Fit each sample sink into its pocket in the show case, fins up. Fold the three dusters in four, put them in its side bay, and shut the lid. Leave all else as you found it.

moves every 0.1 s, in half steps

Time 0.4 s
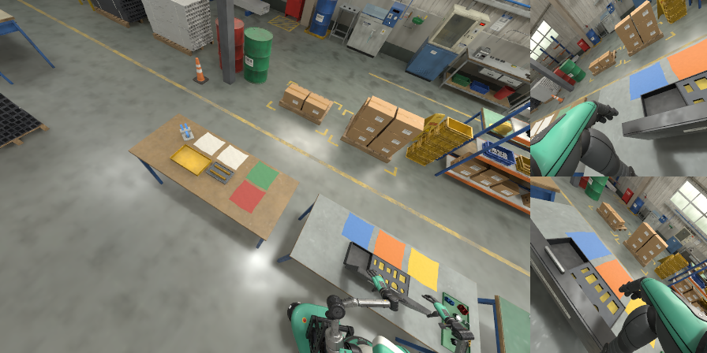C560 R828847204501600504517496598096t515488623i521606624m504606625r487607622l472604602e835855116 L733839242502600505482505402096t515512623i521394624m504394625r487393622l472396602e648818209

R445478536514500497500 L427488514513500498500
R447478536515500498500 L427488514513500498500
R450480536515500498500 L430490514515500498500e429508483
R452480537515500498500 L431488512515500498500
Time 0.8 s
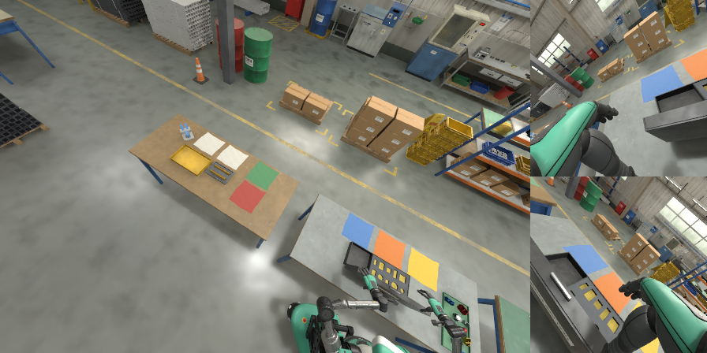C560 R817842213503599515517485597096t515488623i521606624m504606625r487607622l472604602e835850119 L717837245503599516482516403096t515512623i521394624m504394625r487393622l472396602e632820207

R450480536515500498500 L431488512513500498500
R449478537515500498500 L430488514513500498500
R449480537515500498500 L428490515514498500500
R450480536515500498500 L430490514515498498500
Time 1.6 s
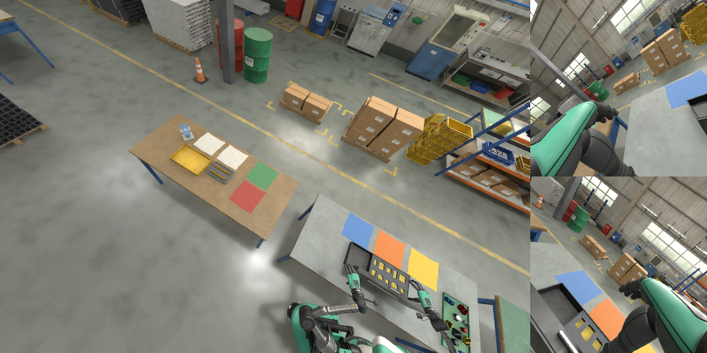C560 R796833229507593536517463592096t515488623i521606624m504606625r487607622l472604602e833836126 L687832252507593536484536408096t515512623i521394624m504394625r487393622l472396602e605830195

R449480537514500497500e488466530 L431490515515500498500
R461486527511500500500e491476522 L449492510
R482492511 L476494505504500498500
R500498500 L497498500
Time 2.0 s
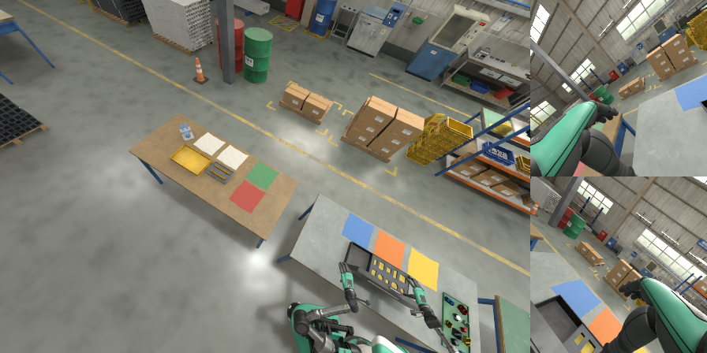C560 R789831234508591541516458589096t515488623i521606624m504606625r487607622l472604602e831831131 L678831254508591542484542411096t515512623i521394624m504394625r487393622l472396602e597835189

hold
hold
hold
hold
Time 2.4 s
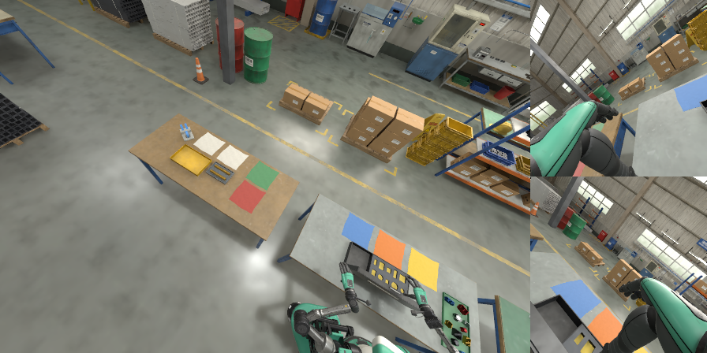C560 R789831234507591541516458589096t515488623i521606624m504606625r487607622l472604602e831831131 L679831254508591542484542411096t515512623i521394624m504394625r487393622l472396602e597835189

B502505502
B505513506
B508521510
L489502506500500500500 B511529514
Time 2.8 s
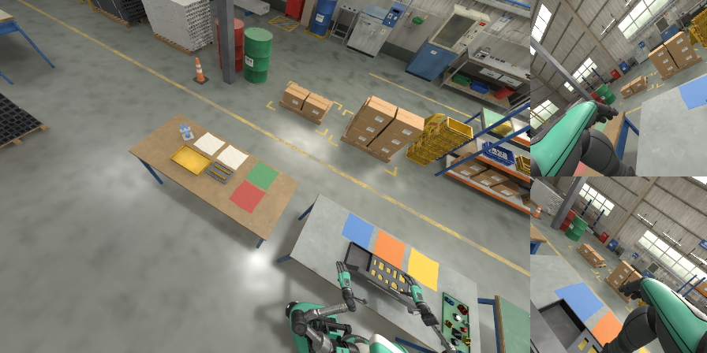C560 R782831239506591542515458589096t515488623i521606624m504606625r487607622l472604602e827831135 L671831257507591542486542411096t515512623i521394624m504394625r487393622l472396602e592835190

L490502505 B514537517
B517544521
B518550524
B520555526
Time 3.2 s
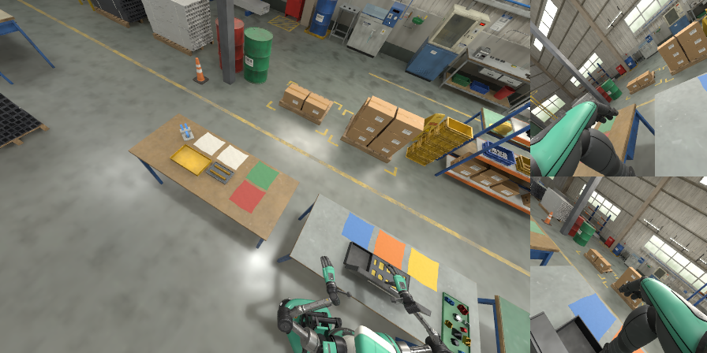C560 R755831255503591542509458590096t515488623i521606624m504606625r487607622l472604602e809831153 L643831265504591542491542410096t515512623i521394624m504394625r487393622l472396602e571835192

B522559527
B523562529
B523565531
B524566531
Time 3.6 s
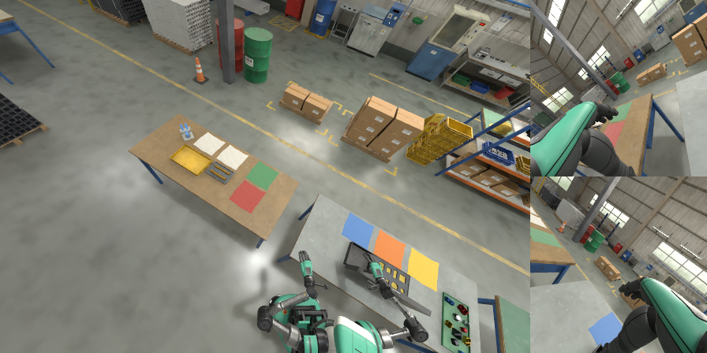C560 R718831273500591542500458591096t515488623i521606624m504606625r487607622l472604602e781831175 L605831273500591542500542409096t515512623i521394624m504394625r487393622l472396602e541835194

B524566531
B523564531
B522562530
B522559528
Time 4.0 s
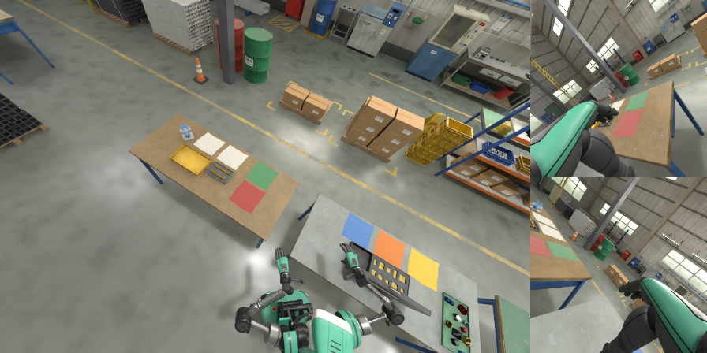C560 R678831288496591542492458590096t515488623i521606624m504606625r487607622l472604602e750831197 L566831278496591542508542410096t515512623i521394624m504394625r487393622l472396602e509835193

B520554525
B518549523
B516543520
B514536517
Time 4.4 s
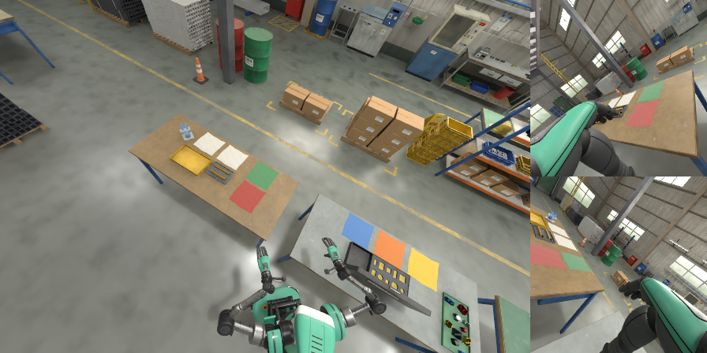C560 R648831296494591542486458590096t515488623i521606624m504606625r487607622l472604602e725831211 L537831279494591542514542410096t515512623i521394624m504394625r487393622l472396602e484835191

B511528514
B508520510
B504512506
B502505502
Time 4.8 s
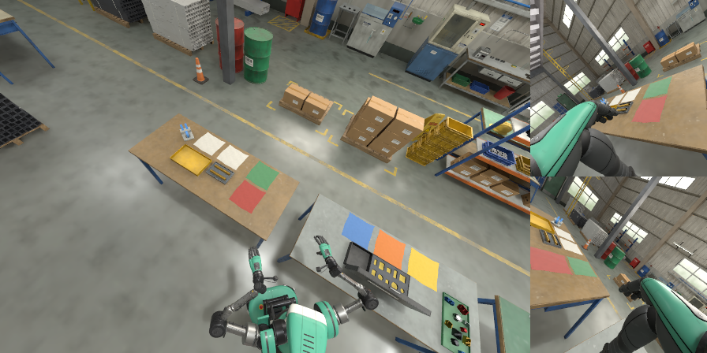C560 R636831299493591541484458589096t515488623i521606624m504606625r487607622l472604602e713831217 L525831279493591542516542411096t515512623i521394624m504394625r487393622l472396602e474835189

B502502502
B505503505
B509507509
B513510512
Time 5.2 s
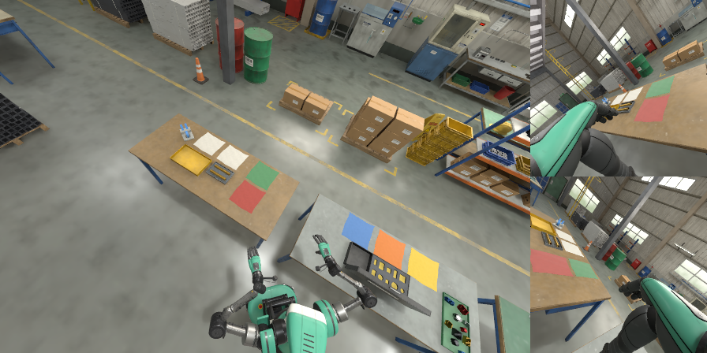C560 R633831302491591541482458589096t515488623i521606624m504606625r487607622l472604602e710831220 L523831279491590542518543411096t515512623i521394624m504394625r487393622l472396602e471835189

B516513514
B518516517
B521518521
B524520524
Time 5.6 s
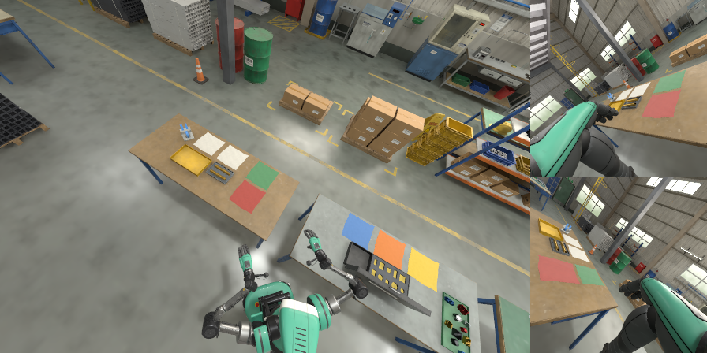C560 R616831310489591541477458588096t515488623i521606624m504606625r487607622l472604602e700831232 L507831282489590541523543412096t515512623i521394624m504394625r487393622l472396602e462835188

B527522526
B529524529
B532526532
B534529534
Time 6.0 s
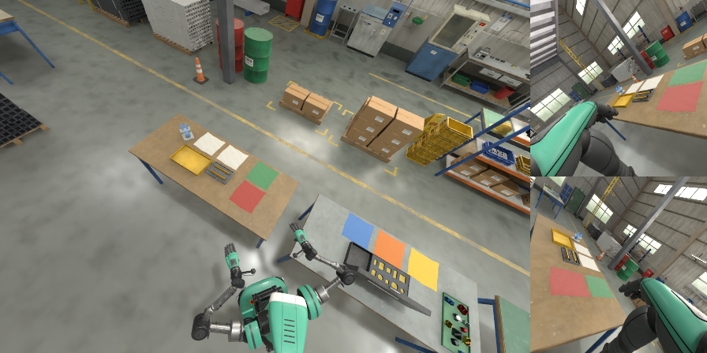C560 R590831322485591540469458585096t515488623i521606624m504606625r487607622l472604602e681831251 L484831284485591540531543415096t515512623i521394624m504394625r487393622l472396602e448835187

B536531535
B537532537
B539533538
B540534540
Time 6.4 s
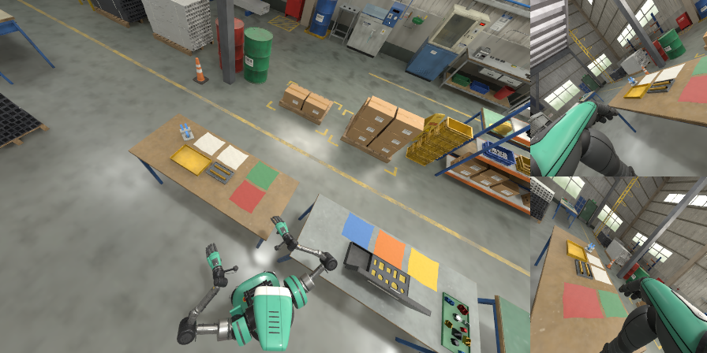C560 R555831333481591538460458581096t515488623i521606624m504606625r487607622l472604602e654831273 L454831284481591538540543419096t515512623i521394624m504394625r487393622l472396602e430835183

B542535541
B542536542
B543537543
B543538543
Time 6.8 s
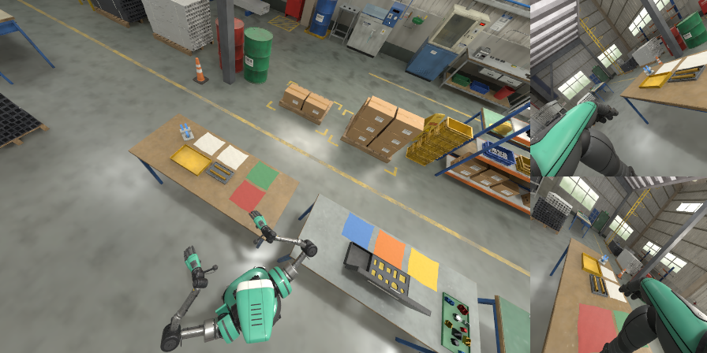C560 R514831342476591535450458576096t515488623i521606624m504606625r487607622l472604602e621831294 L421831279476591535550542425096t515512623i521394624m504394625r487393622l472396602e410835177

B544538543
B543537543
B543536543
B542536542
